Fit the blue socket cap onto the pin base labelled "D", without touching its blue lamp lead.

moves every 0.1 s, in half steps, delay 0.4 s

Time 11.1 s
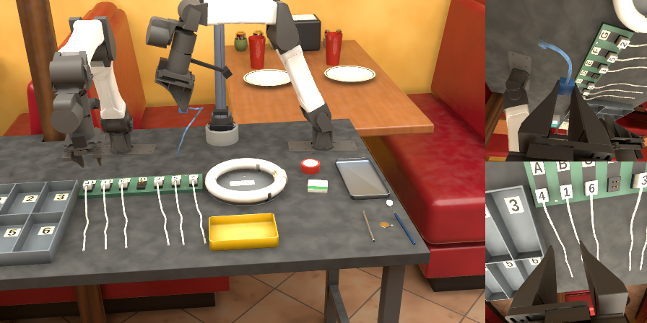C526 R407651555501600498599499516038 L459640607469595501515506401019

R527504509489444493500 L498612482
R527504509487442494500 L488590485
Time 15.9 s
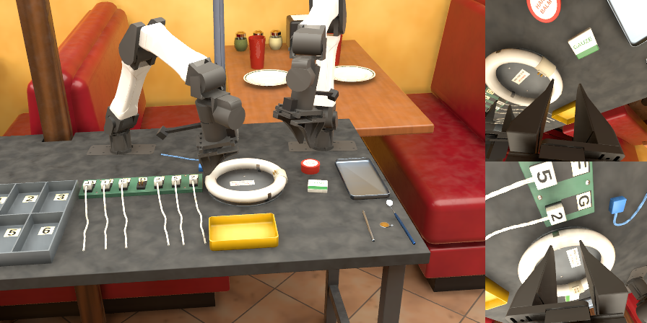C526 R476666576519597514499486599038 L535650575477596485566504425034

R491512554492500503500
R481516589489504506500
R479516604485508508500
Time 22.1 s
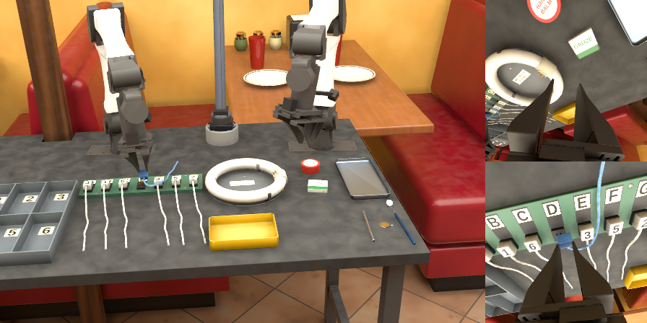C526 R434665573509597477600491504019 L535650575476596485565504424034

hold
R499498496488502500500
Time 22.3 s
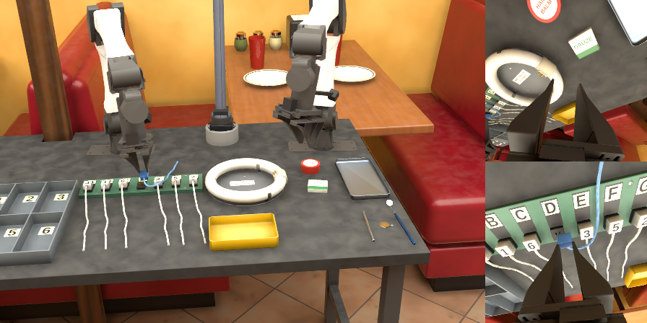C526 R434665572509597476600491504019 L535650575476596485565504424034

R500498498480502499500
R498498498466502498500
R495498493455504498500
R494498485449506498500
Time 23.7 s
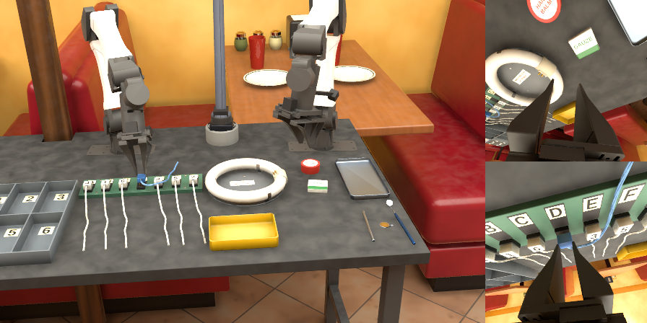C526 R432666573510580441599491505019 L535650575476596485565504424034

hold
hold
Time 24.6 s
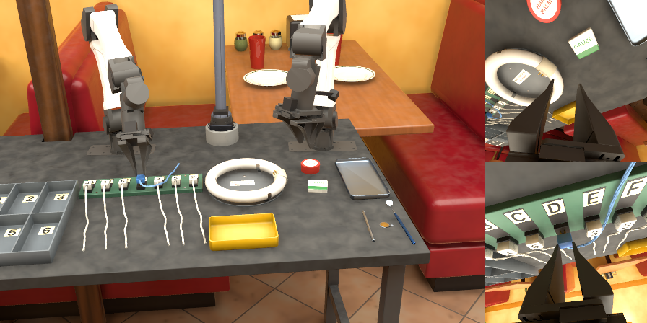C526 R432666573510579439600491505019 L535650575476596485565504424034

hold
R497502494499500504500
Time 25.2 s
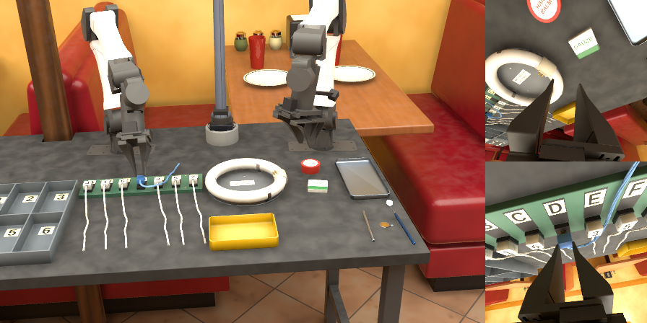C526 R432666572510578439600492505019 L535650575476596485565504424034

R499516494
hold
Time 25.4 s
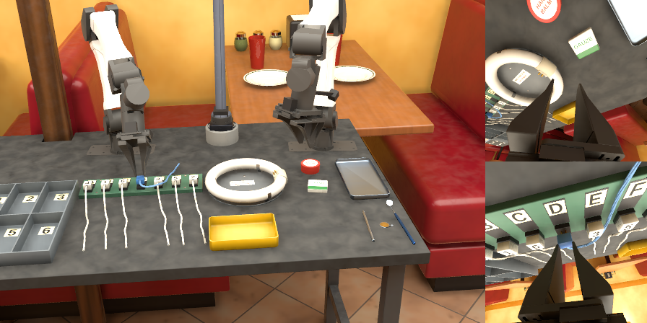C526 R432667572509579439600492505019 L535650575476596485565504424034

hold
R501514492
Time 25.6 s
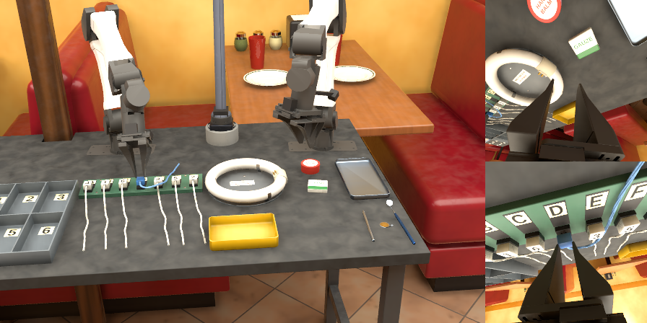C526 R432668572509579440600493505019 L535650575476596485565504424034

R501524492
hold
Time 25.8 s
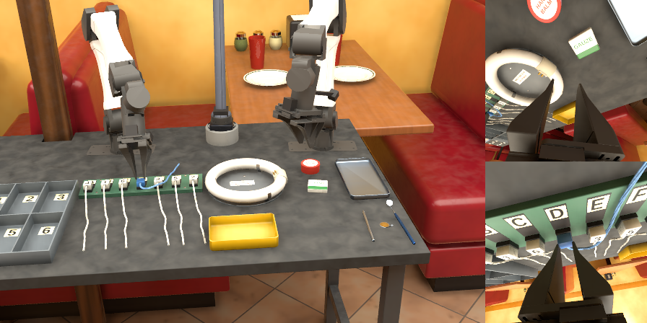C526 R432669572509579440600493505019 L535650575476596485565504424034

R500500500500500500500 L500500500500500500500
R500498500
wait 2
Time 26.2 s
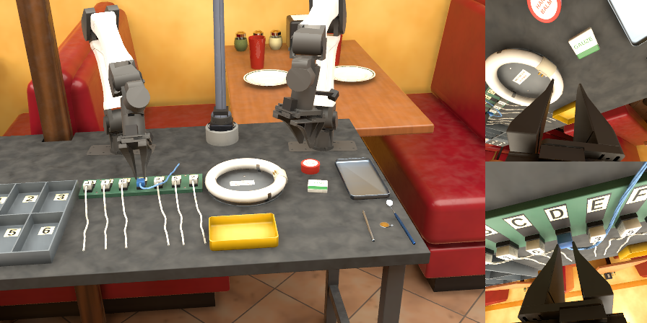C526 R432668572509579439600492505019 L535650575477596485565504424034

R498508502
hold
R498510500502500504500
R498510498502500504513
R498508496501500504500
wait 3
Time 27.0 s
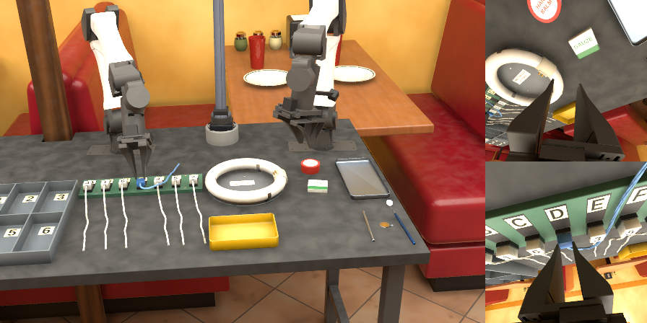C526 R432669572509579440600493505028 L535650575477596485565504424034

R498478498
R501450504
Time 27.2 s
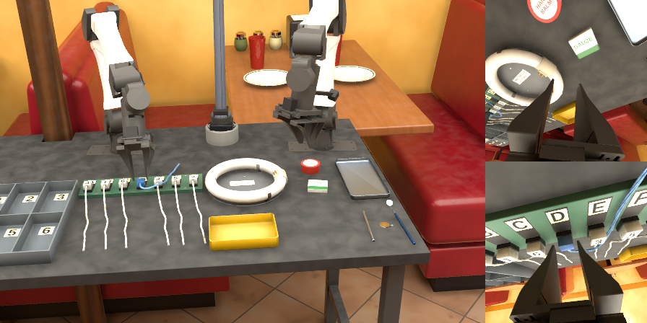C526 R431670573508580440600493505032 L535650575477596485565504424034

R500414516
R496392531
R488400544
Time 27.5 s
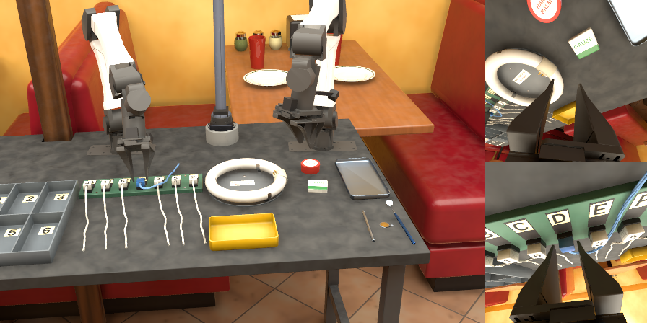C526 R431670573508580440600494505032 L535650575477596485565504424034

R480422549
R476458546
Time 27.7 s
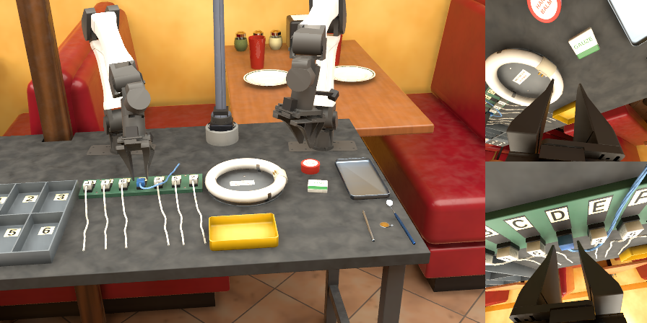C526 R432665571509578438600493506032 L535650575477596485565504424034

R479484537
hold
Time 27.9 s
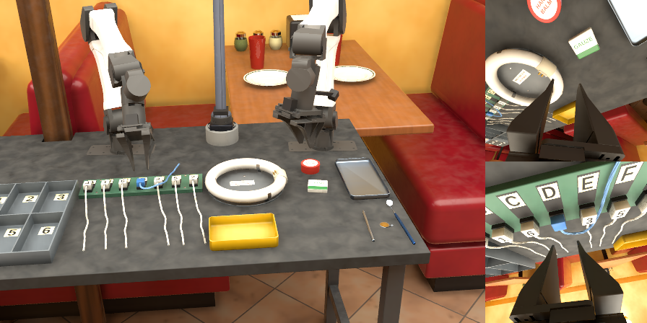C526 R434655571511575435599491507032 L535650575477596485565504424034

hold
hold
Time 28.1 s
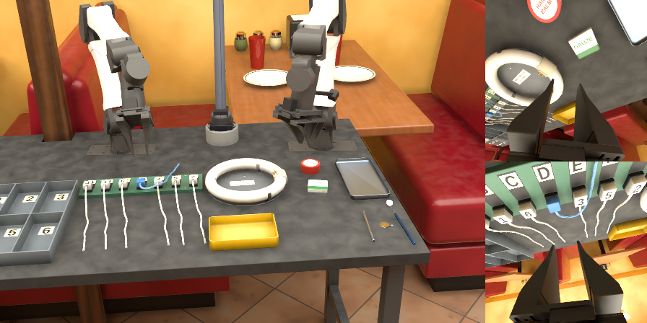C526 R433647574511576436599492507032 L535650575477596485565504424034

hold
hold
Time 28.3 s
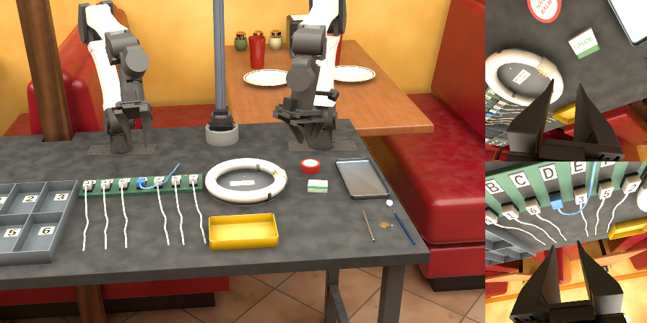C526 R432647576509578438600493506032 L535650575477596485565504424034

hold
hold
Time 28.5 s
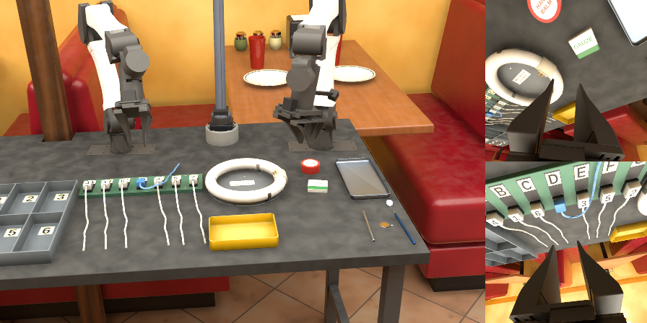C526 R432647577509579439600494506032 L535650575477596485565504424034

hold
hold
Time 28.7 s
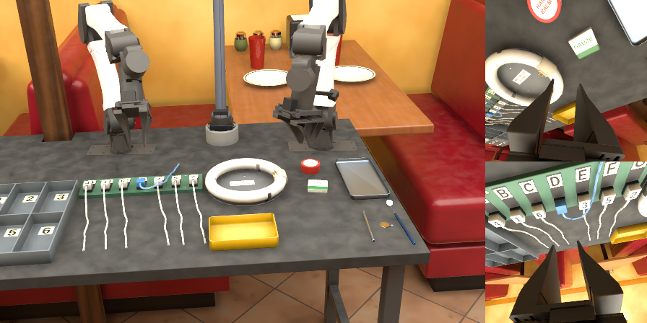C526 R432648577509579439600494506032 L535650575477596485565504424034

hold
hold
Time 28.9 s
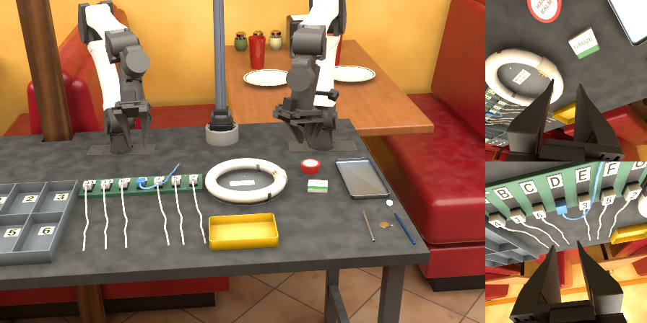C526 R432648577509579439600494506032 L535650575477596485565504424034

hold
hold
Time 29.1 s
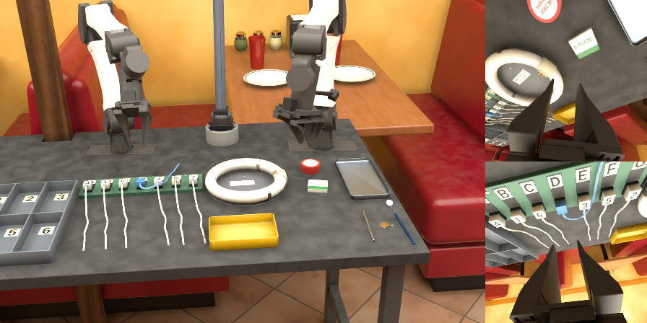C526 R432648577509579439600494506032 L535650575477596485565504424034

hold
hold
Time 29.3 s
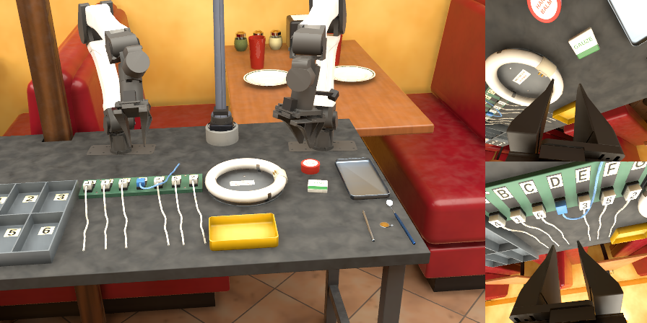C526 R432648577509579439600494506032 L535650575477596485565504424034

done
